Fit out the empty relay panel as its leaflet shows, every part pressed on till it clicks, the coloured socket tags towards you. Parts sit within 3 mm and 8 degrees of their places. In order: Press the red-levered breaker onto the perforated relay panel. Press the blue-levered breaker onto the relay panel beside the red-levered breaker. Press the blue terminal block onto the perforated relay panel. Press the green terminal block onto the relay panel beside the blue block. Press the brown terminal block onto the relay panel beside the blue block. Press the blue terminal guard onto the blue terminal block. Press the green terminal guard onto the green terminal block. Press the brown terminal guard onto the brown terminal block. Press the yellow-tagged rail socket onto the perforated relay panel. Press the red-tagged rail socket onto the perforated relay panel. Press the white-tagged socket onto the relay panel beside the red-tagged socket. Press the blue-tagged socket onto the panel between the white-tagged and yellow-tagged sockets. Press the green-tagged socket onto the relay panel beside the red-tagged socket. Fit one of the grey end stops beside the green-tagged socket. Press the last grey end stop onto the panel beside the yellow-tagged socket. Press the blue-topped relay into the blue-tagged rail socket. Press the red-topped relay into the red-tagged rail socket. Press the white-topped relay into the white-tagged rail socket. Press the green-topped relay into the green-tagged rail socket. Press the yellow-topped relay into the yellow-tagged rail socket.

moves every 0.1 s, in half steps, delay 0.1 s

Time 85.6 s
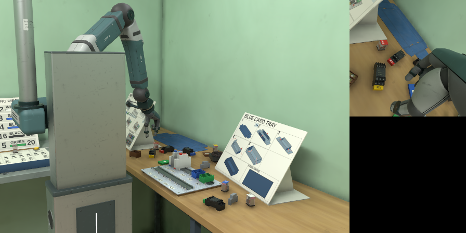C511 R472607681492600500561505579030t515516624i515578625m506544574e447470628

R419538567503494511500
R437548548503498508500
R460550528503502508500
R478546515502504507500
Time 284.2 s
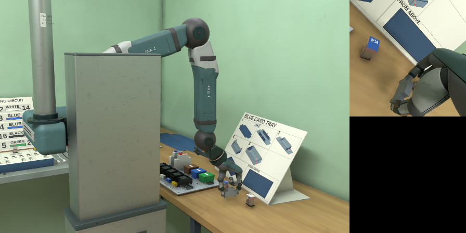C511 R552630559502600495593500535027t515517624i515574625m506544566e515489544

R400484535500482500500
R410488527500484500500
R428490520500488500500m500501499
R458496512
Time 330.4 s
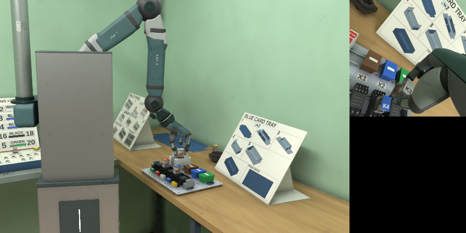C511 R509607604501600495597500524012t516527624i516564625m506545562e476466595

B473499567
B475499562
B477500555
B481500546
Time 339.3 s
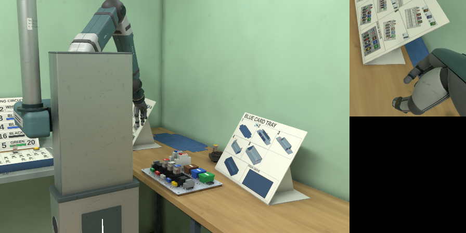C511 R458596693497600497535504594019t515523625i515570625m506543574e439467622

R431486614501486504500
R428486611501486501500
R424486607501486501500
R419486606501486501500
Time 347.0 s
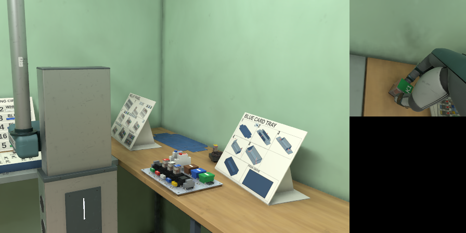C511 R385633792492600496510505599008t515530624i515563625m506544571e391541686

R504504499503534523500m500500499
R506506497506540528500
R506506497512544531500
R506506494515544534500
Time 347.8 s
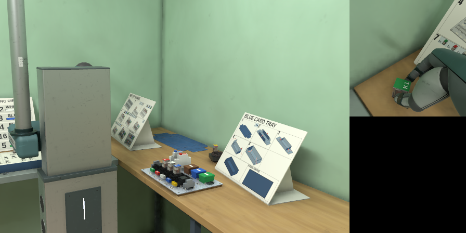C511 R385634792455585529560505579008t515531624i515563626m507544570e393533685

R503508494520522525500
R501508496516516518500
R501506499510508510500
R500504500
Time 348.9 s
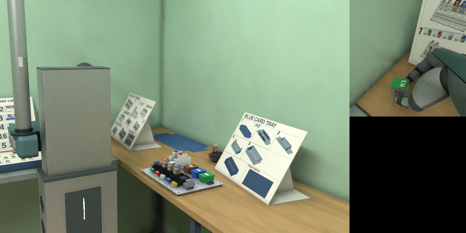C511 R386635791448570548571505570010t515529624i515564626m507544570e393533685

R501494501m500500502
R501464501
R501436499499498499500m500500502
R510430493491494492500m500500502
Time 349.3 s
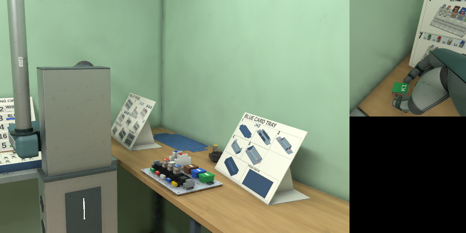C511 R386630791448571548571505570019t515523625i515571626m507544572e393531684

R517442488484490485500
R520462488483488483500
R520482488484488485500
R513492493490492490500
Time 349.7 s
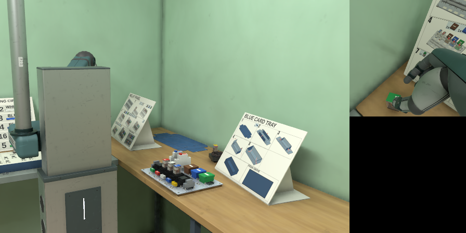C511 R390620789453580537567505574019t515523625i515571626m507543574e395520681

R504498499496496496500
hold
hold
R485518510500496500500
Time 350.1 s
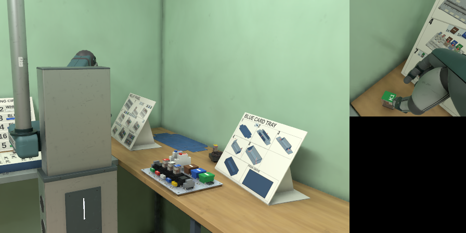C511 R391619788455583533565505576019t515523625i515571626m507543574e395518680

R471536522499494499500
R472548520
R485548510500498500500
R494540503
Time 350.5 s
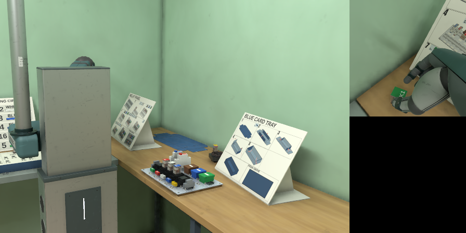C511 R386627791454583531562506578019t515523625i515571626m507543574e393526683

R497532500
R500518500
hold
hold
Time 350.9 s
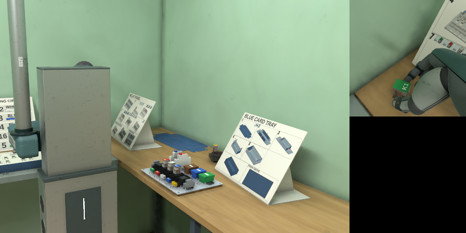C511 R385633792454583531562506578019t515523625i515571626m507543574e393531684

hold
Rt500506500i500493500
hold
Ri500493500
Rt500505500i500495500
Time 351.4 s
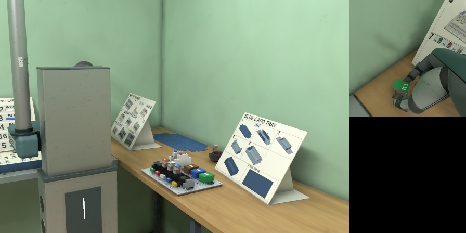C511 R386633792454583531562505578013t515527625i515566626m507543574e393531684

Rt500502499i500495499
Rt500502499m500500499
Rt500503499i501495499m500500498
R500502500t500504499m500500497
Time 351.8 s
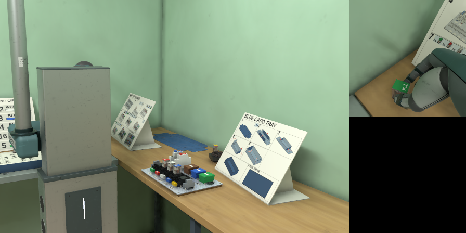C511 R386633792454583531562505578009t515529624i515562626m507543573e393531684

R500504500
R500504497507508507500i500497499
R501506496514514517500
R501508496517518519500
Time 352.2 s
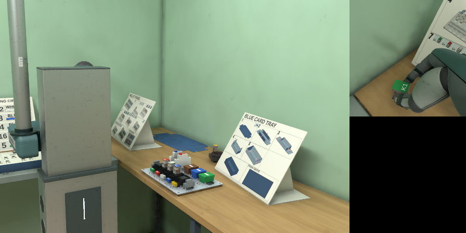C511 R386633791453582534564505577008t515529624i516561626m507544571e393532684

R501508496517516519500
R500508497510510513500
hold
hold
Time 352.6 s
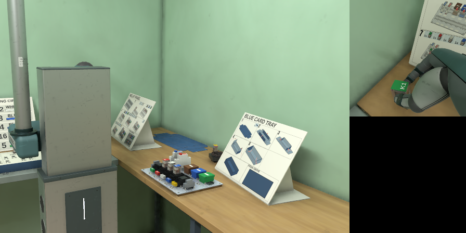C511 R386633791448571548571505570008t515529624i515562626m507544571e393532685

R500504500500500500500
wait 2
Rt500502500i500498500
R500502500t500501500i500500501
Rt500498500i500502500
R500504500t500496500i500504500
Rt500492500i500509499m500500501
R500496500t500494500m500500502
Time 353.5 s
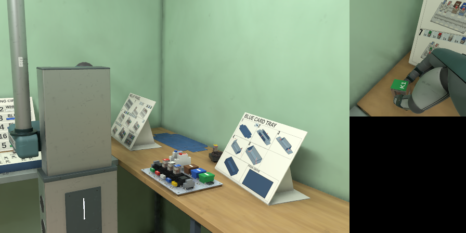C511 R386634791448571548571505570012t515526624i515564626m507543571e393533685

R500468500t500498500
R501442499i500501500m500500502
R508436491497498497500
R517446486493498493500m499500502
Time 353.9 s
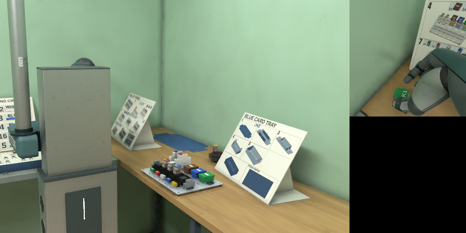C511 R386626791448571548571505570019t515523624i515571625m507543573e393528683

R524466481491496492500
R524484478490496490500
R515494487
hold
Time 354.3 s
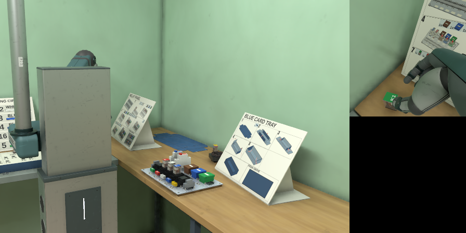C511 R391620787451577542570505571019t515523624i516571626m506543574e395518680

hold
hold
R483516514499496499500
R467532526499494499500
R471544525500494500500
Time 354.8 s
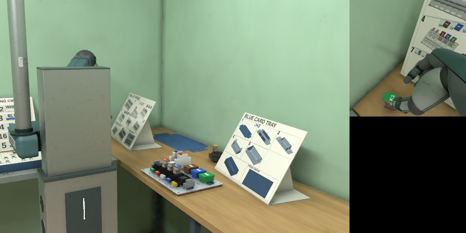C511 R390621788451577541569505572019t515523624i516571626m506543574e395520681

R483546514
R492542506
R497532500
R500518500
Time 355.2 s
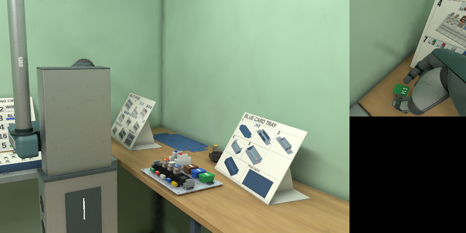C511 R385631791450577539567506574019t515523624i516571626m506543574e393529684

hold
hold
hold
Rt500505500i500495500
hold
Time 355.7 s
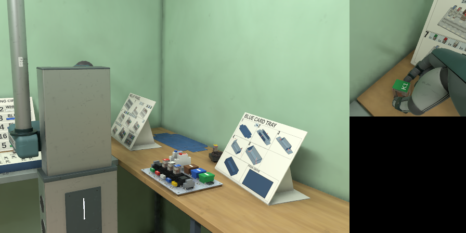C511 R385633791450577540567505574019t515523624i516571626m506543574e393531684

Ri500494500
Rt500504500i500494500
Rt500504500
Rt500504500
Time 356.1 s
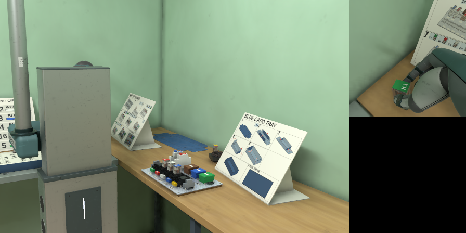C511 R385633791450577540567505574010t516529624i516564626m506543574e393531684

Rt500502500i500497499m500500499
Rm500500498
R501502499504504504500t500503499i500495499m500500497
R501506496512510511500
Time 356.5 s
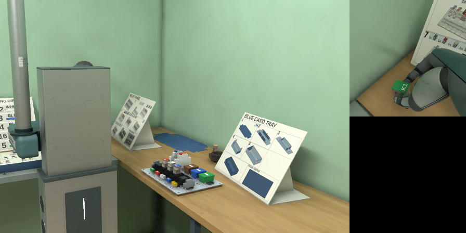C511 R385633791450577540567505574008t516529625i516562626m506543573e393531684

R501508496513510512500m500500498
hold
R500506500
hold
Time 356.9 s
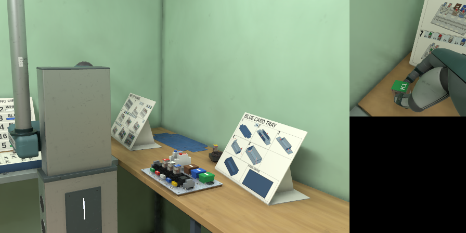C511 R385633791448571548571505570008t516529624i515561626m506544571e393532684

hold
Rt499503499i500498499
R499502499t500501500i500499500
Rt500499500i500501500
R500504500t500497500i500503500
R500504500t500495500i500505500
R500496500t500492500i500510500m500500502
R500470500t500496500i500507500
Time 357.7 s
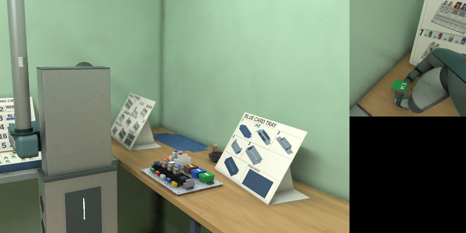C511 R385634791448571548571505570012t515526624i516564626m506544571e393533685

R501444499m500500502
R511438491499502499500m500500502
R519448483
R525468477497502497500
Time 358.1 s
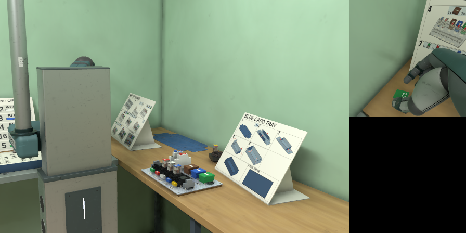C511 R386624790448571548571505570020t515522624i516571626m506543573e394524682

R524486476496502496500
R515496484
hold
hold
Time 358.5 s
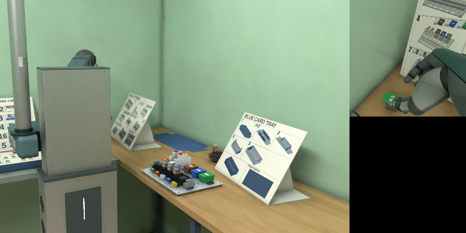C511 R391620786450573547572505569020t515522624i516571626m506543574e396518680

hold
R496500501500490489500t500497500i500503500
R492498503498480476500
R487496504498470465500
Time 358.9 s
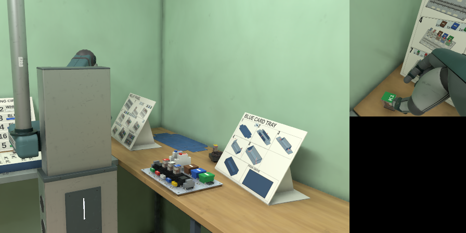C511 R391620786452576544569501573022t515521624i516573626m506543574e395518680

R483494503498462456500
R482496502499458452500
R480496503501458450500
R480498503499458452500
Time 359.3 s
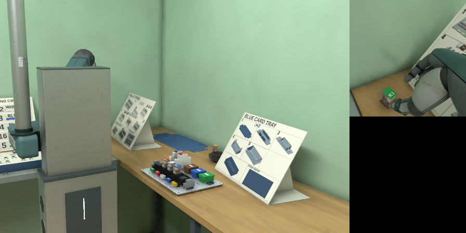C511 R388620786470590532543483589024t515520624i516574626m506543574e394517680

R479498502499458452500
R477498500501456450500
R477498500501456450500
R477500500501456450500
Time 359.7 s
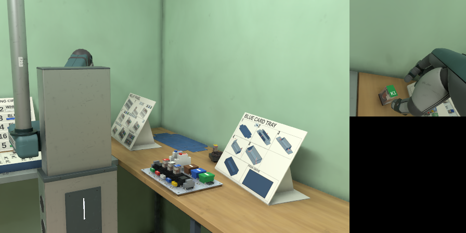C511 R385620786496596526504474596024t515520624i516574626m506543574e391517680

R480500500501456450500
R480502498503456450500
R479502496503456450500
R480502498503458453500
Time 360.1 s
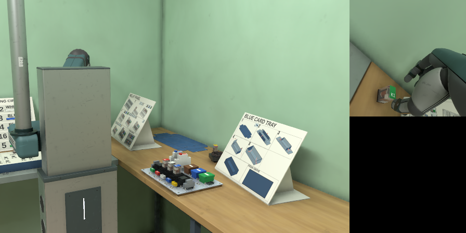C511 R381620786522592531463479590024t515520624i516574626m506543574e388517680

R483502497502462458500
R486502497502466463500
R489502497502472469500
R491502497502478474500
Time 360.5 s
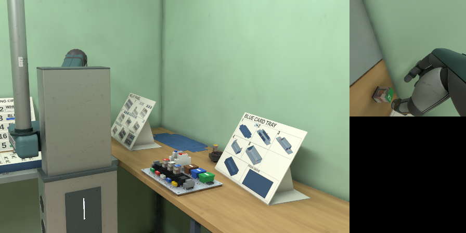C511 R379620786540582541435493576024t515520624i516574626m506543574e385517679

R493502499503484483500
R496500499501492490500
hold
hold
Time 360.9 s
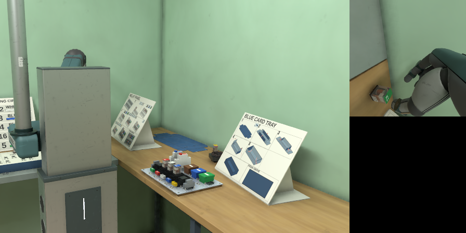C511 R378620786545576547427500569024t515520624i516574626m506543574e384517679

hold
R503498503499510513500t500503500i500497500
R509498503498522526500t500504499i500497499m500500498
R513498501496532535500t500503500m501500500
R516496501497538544500t500503500i500498500m500500499
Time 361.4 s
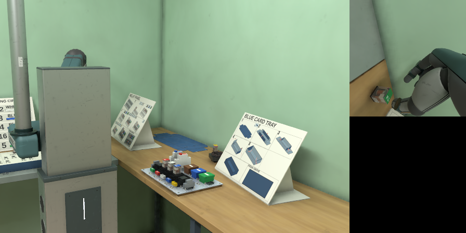C511 R378620786541581542433495574021t515522624i516572625m506543574e385517679

R517496503498542548500t500501500m500500501
R520498502498544548500m500500499
R521500501497544550500t499499500i499500500m500500501
R521500501499544550500
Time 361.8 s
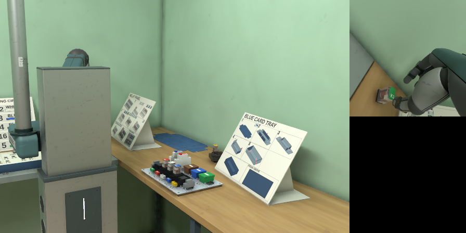C511 R381620786521593531464478591018t516524624i516571625m506543573e388517679

R520500500499544550500t500499500
R520500500499544550500
R521500498499544550500
R521502498499542550500
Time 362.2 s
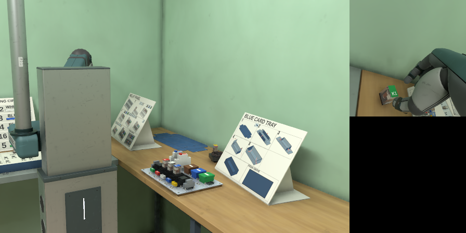C511 R384620786494596527505473596019t515523624i515571625m506543574e391517680

R520502497501542551500
R521504495502542549500
R520504497501540548500
R518504495502538547500
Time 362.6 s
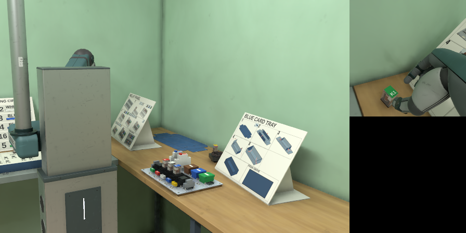C511 R388620786468589534544483588019t515523624i515571625m506543574e394517680

R515504495502534541500
R514504497501528534500
R510504498500520525500
R507502498502516518500
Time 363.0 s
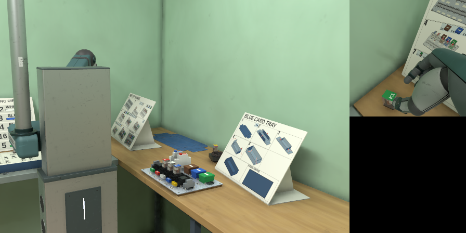C511 R390620785453576545568500573019t515523624i515571625m506543574e395518680

R504500499502508510500
R501500499500502503500
hold
hold
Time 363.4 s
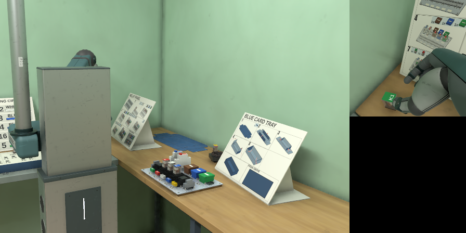C511 R391621785449571549573506568019t515523624i515571625m506543574e396518680

R483512517500498500500
R468526533500494500500
R469540529
R482546516
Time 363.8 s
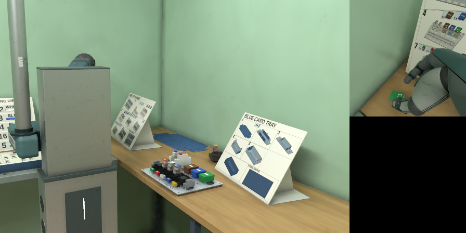C511 R387624790448571547571506570019t515523624i515571625m506543574e394522682

R492542506503498500500
R499532501
R500518500
hold
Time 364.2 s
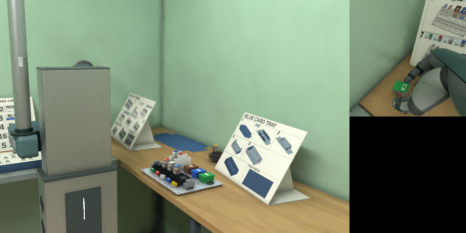C511 R385633791448571547571505571019t515523624i515571625m506543574e393531684

hold
Rt500505500i500495500
Rt500510500
Rt500504500i500495500
Rt500503500i500494500
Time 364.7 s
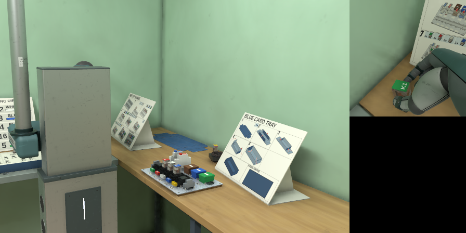C511 R385633791448571547571505571014t515527624i515568626m506543574e393531684

Rt500499500i500498500
Rt500502500i500498499m500500499
Rt500503500i500498499m500500498
Rm500500497
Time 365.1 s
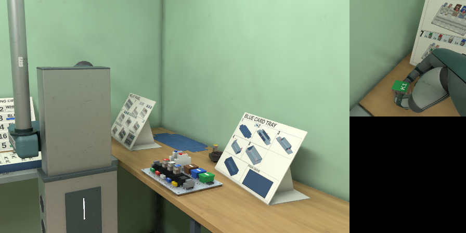C511 R385633791448571547571505571010t515529624i515564625m506543574e393531684

R500500500501502501500
R501504499507506507500m500500498
R501508496513508512500i500498500
R500508497510506510500
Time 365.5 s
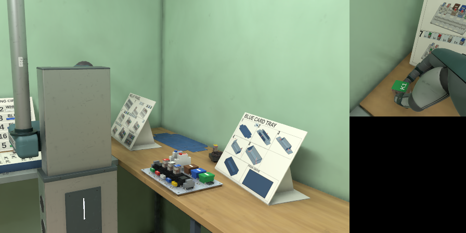C511 R385633791447569550572505570008t515530624i515564625m506544571e393532684

hold
hold
hold
R500500500t500501500i500499500
Rt500499500i500499500
